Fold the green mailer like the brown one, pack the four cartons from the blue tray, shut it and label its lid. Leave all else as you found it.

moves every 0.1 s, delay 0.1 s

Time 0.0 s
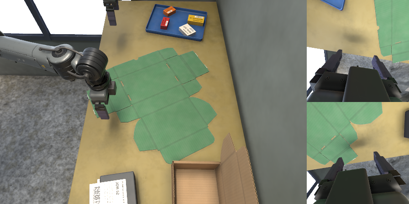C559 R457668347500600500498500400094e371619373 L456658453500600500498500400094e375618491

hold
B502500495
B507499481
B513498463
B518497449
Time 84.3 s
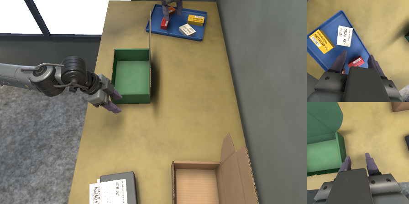C559 R466673350547588501502500400046e353636361 L523678478513597479416500446067e443625469

hold
L509500500
L519500500e505497519
L530500501500501500500e510492524
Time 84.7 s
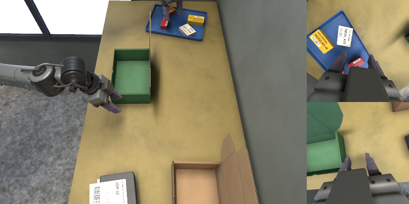C559 R466673349547588501502500400046e353636361 L524678478513597479416500445067e443625471

L536501500
L533501501
L524500501
L512500500
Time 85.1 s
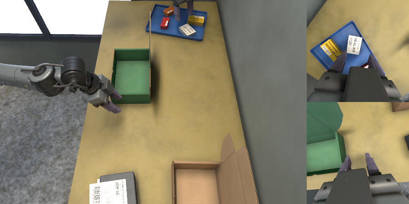C559 R466673350547588501502500400046e353636361 L538678478512597479416499446067e450619481

L504500500
hold
hold
L502512497499501499500
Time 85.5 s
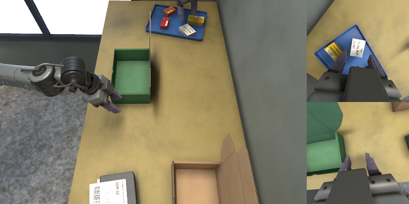C559 R466673350547588501502500400046e353636361 L541678478513597479416500446067e452617483

L504525494497502498500
L503533496496502497500
L502534498496501497500
L501529499
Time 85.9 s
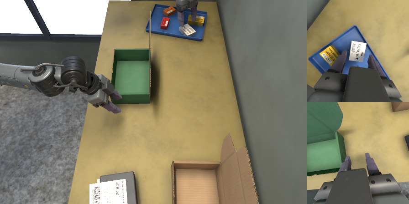C559 R466673350547588501502500400046e353636361 L542688477515596475415500448067e452617486

L501522499
L501512500
hold
hold
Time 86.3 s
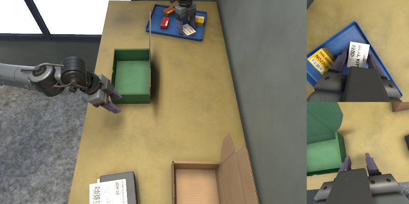C559 R466673349547588501502500400046e353636361 L542697476516595473414500448067e453615487

hold
L500500499500500500497
hold
hold
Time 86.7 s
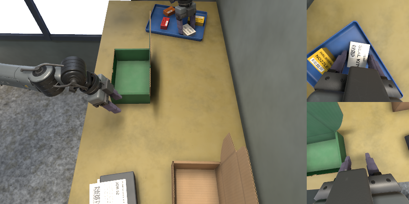C559 R466673350547588501502500400046e353636361 L542698476516595474414500448067e453615487

hold
L500500500500500500497
hold
L500500500500500500497
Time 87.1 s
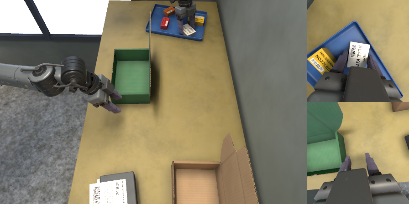C559 R466673350547588501502500400046e353636361 L542697476516595474414500448061e453615487

hold
L500500500500500500497
hold
L500500500500500500497
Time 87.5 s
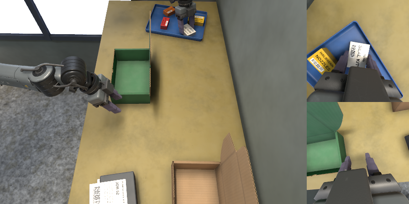C559 R466673350547588501502500400046e353636361 L542698476516595474414500448054e453615487

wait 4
Le495507492
Le492511485
L499500499e492511482
Le493509482
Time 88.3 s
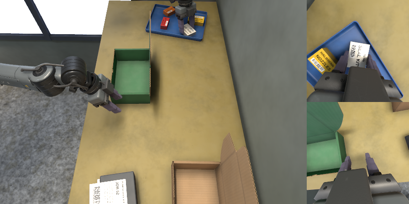C559 R466673350547588501502500400046e353636361 L542697476516595473414500448054e451618484

Le494507482
Le495505482
Le497503483
Le498502484
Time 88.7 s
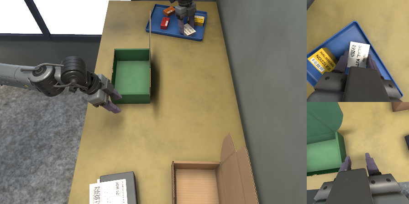C559 R466673350547588501502500400046e353636361 L542697476516595473414500448054e449621476

Le500500485
Le502498486
L500498500e503498488
L500487500e499501490
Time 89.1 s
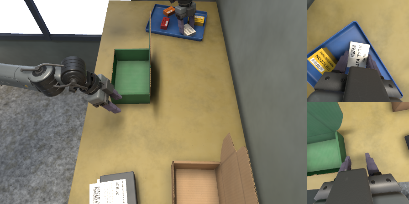C559 R466673350547588501502500400046e353636361 L542697476516595473415500448054e449621469

L500473500e495503491
L498462500
L494457498
L482461494500495500500
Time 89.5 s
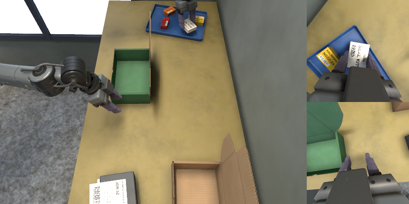C559 R466673350547588501502500400046e353636361 L542687476516595474415500448054e447622465

L468470489500490500500
L455484484500488501500
L450495483500488501500
L448500483500488500500
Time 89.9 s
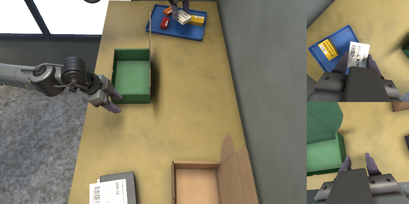C559 R466673349547588501502500400046e353636361 L529673472519595476421500438054e433630459

L447501482499487500500
L447501482499487501500
L448501482500488501500
L449500483500488501500e442506513
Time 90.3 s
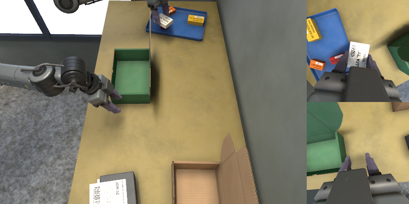C559 R466673349547588501502500400046e353636361 L507673464524595480435500424054e408637455

L448500483500488500500e442502519
L448500482500488500500
L449500481500488501500
L453500477500488500500
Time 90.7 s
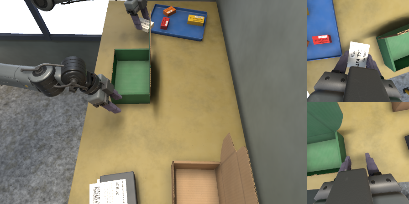C559 R466673349547588501502500400046e353636361 L484672456527595485450501414054e382638463

L458499472500488500500
L468499464499488500500e514491580
L480500459499489500500e546492569
L497500454499490501500e567497538
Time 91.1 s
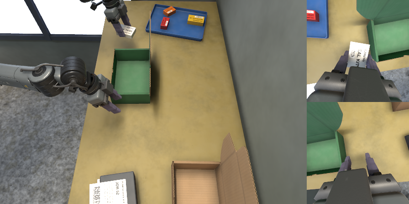C559 R466673350547588501502500400046e353636361 L465672444530595490467500406054e375634494

L515500453500489501500e572504500
L527500452500488500500
L533499454500488500500
L532505459500488500500
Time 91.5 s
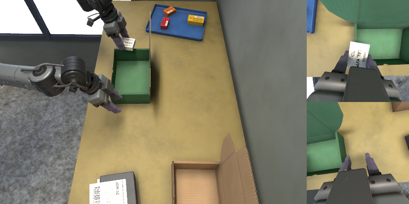C559 R466673349547588500502500400046e353636361 L469673424530595495484500401054e405634501

L528515464499488500500
L518528476499491500500
L508537490
L502538499
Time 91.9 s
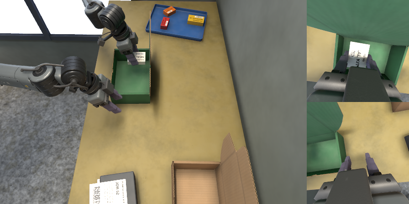C559 R466673349547588500502500400046e353636361 L480679409530595500500500400054e417636484

L501534501
L501527501
L501521501
L500513501
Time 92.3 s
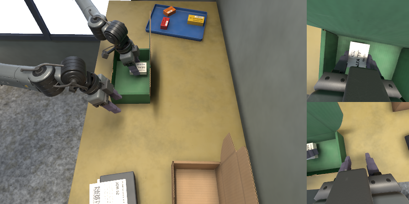C559 R466673350547588501502500400046e353636361 L480694408530595500501500400054e411638479

hold
hold
hold
hold
L500500500500500500513
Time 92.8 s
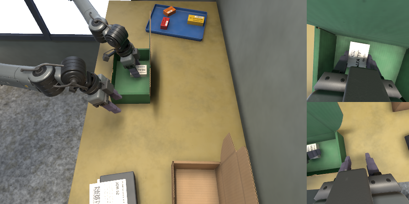C559 R466673350547588501502500400046e353636361 L480697408531595500501500400054e409638478

hold
hold
hold
hold
hold
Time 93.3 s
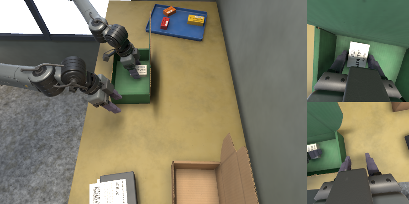C559 R466673350547588501502500400046e353636361 L480697408531595500501500400067e409638478

L500496500
L500483500
L501469500
L501457501
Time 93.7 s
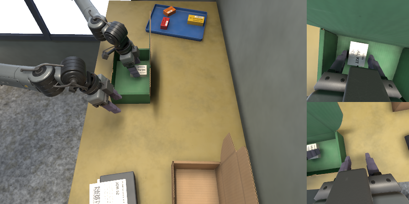C559 R466673349547588501502500400046e353636361 L480692408531595500501500400067e410638479

L497454506501501500500
L486464519501506500500
L476478533500511501500
L468491542501512502500
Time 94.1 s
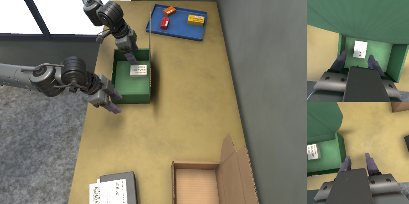C559 R467673349547588501502500400046e353636361 L477675414531595498494500400067e416635488

L468498545501512501500
L474501547500513501500
L483501548500512501500
L500502546501511500500
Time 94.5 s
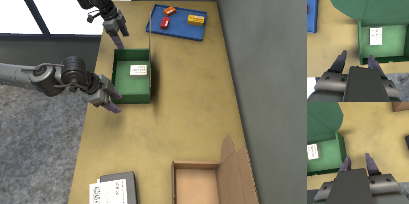C559 R466673350547588501502500400046e353636361 L465674434528596493475500403067e394634502

L517502543501511500500e452505444
L532503537501511500500
L543503530501512500500
L549504524501512501500
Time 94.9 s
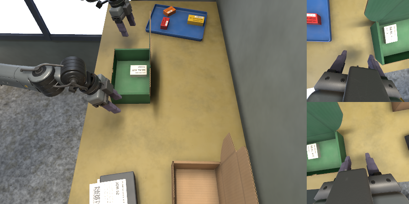C559 R466673349547588501502500400046e353636361 L473675452526596489459500409067e372636479

L553503520501512501500
L555503517501512500500
L554502517501512500500
L553502517501512501500
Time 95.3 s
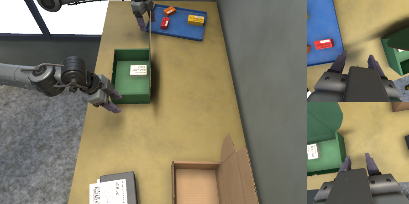C559 R466673350547588501502500400046e353636361 L495676461523596485443501418067e392639461

L554502517501512501500
L554502517501512500500
L553502517501512500500
L552502517500512500500
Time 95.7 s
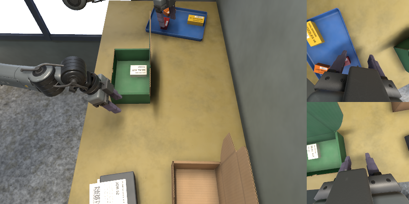C559 R466673350547588501502500400046e353636361 L519677468518597482428500430067e418636459

L552501518500512500500
L545501515501512500500
L535501511501511500500
L519501506500507500500
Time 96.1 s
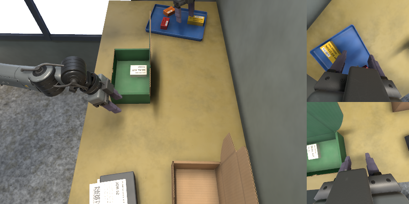C559 R466673350547588501502500400046e353636361 L539678475513597480417500445067e442626465

hold
hold
hold
hold
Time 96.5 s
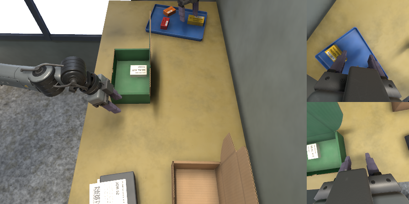C559 R466673349547588501502500400046e353636361 L542678476513597479414500448067e447622467

hold
hold
L501500500
hold
L501500500
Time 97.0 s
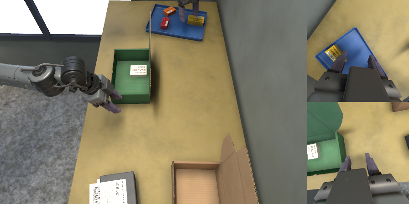C559 R466673350547588501502500400046e353636361 L543678476513597479415500448067e447622467

hold
hold
L500514500499501499500
L499527500497501498500
L498533500496500498500
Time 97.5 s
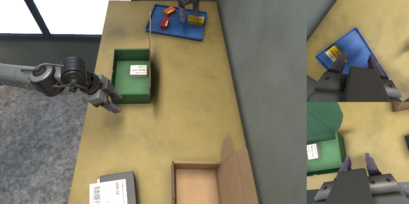C559 R466673350547588501502500400046e353636361 L543681476513597478414500449067e448622467

L499532500497500498500
L500528500
L500522500
L500512501
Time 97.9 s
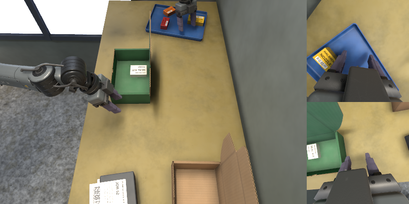C559 R466673350547588501502500400046e353636361 L542694476515595474414500449067e448621468

L500503501
L500500500
hold
hold
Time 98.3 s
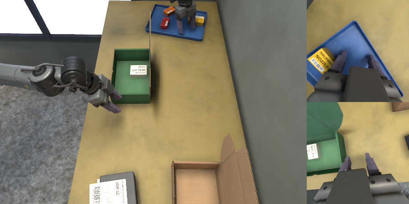C559 R466673350547588501502500400046e353636361 L542697476516595474414500449067e449621469

hold
L500495500500500500496
L500490500499498500500
L501485501499492498500
L501481502498486497500
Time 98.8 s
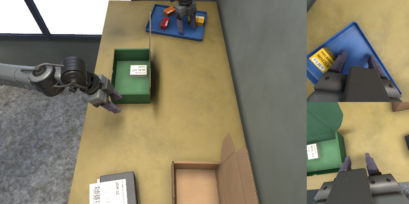C559 R466673350547588501502500400046e353636361 L542695476516595474415500448063e448621468

L504481506497483496500
L509484512497482496500
L513488518497482496500
L515493520498482496500
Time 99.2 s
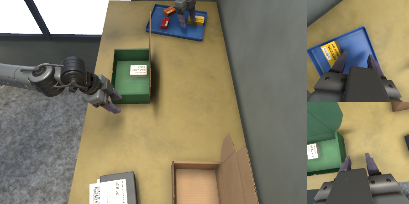C559 R466673350547588501502500400046e353636361 L545687480529593476432502427063e445623463

L516496522498482496500e509493499
L515497522497482496500
L515497521497482496500
L513498519498482496500
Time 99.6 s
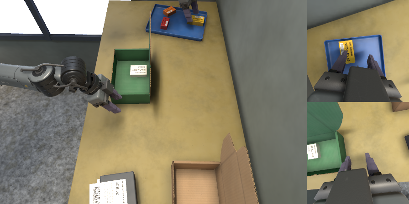C559 R466673350547588501502500400046e353636361 L551685489539590481452502412063e448621463

L510497515498482496500
L507499509498484497500
L504500504499490498500
hold
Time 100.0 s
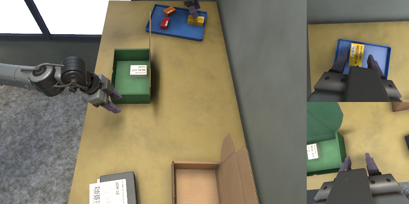C559 R466673350547588501502500400046e353636361 L555684495548587489476501403063e450619462

L500499501
hold
hold
hold
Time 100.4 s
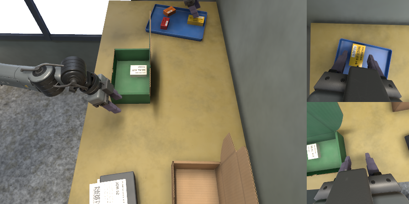C559 R466673350547588501502500400046e353636361 L556684496549587491480501402063e450619462

L500509499500501500500
L500517499
L500521499499501500500
L500520499500502500500
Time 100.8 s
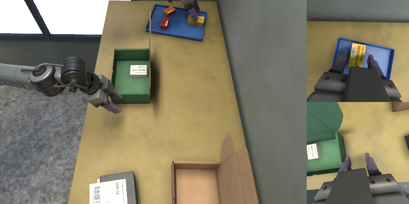C559 R466673349547588501502500400046e353636361 L556690495548587489478500402063e451619464

L500518500
L500516500500500500500
L500509500
L500502500
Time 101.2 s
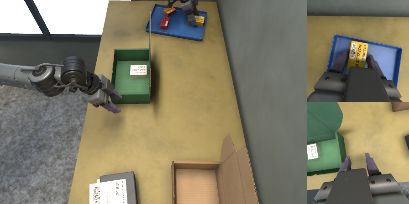C559 R466673350547588501502500400046e353636361 L556697495548587489477500403063e452618466

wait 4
L500500500500500500497
hold
hold
hold
L500500500500500500497
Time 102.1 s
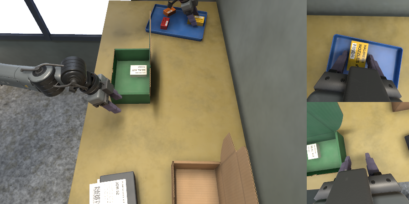C559 R466673350547588501502500400046e353636361 L556697495548587489477500403061e452618466

hold
L500500500500500500497
hold
L500500500500500500497
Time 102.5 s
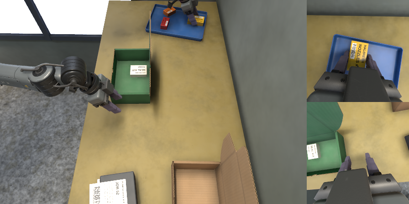C559 R466673350547588501502500400046e353636361 L556697495548587489477500403055e452618466

hold
L500500500500500500497
hold
L500500500500500500497
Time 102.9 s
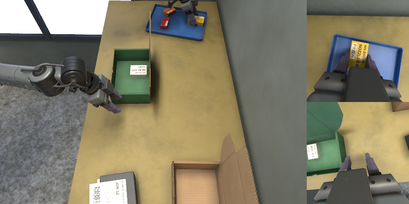C559 R466673350547588501502500400046e353636361 L556697495548587489477500403050e452618466

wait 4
Le494506508
Le489510515
Le489510518
Le491507520
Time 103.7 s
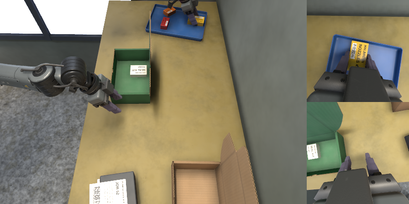C559 R466673349547588501502500400046e353636361 L556697495548587489477500403049e449621469

Le493505521
Le494503522
Le496501522
Le498499523
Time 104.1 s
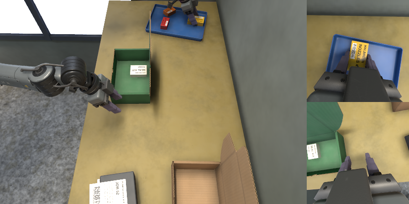C559 R466673350547588501502500400046e353636361 L556697495548587489477500403049e446623478

Le499497523
Le500495523
Le502492523
Le503491522
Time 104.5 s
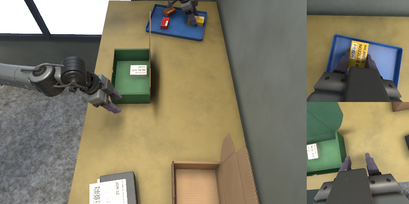C559 R466673350547588501502500400046e353636361 L556697495548587489477500403049e445622488

L500497500e503492519
L500486500e498497514
L501471500
L500460500
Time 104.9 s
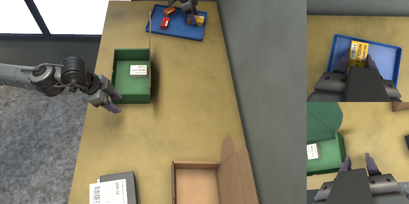C559 R466673350547588501502500400046e353636361 L556695495548587489477500403049e445619496

L495456497
L483460490
L470469484500498500500
L459484479
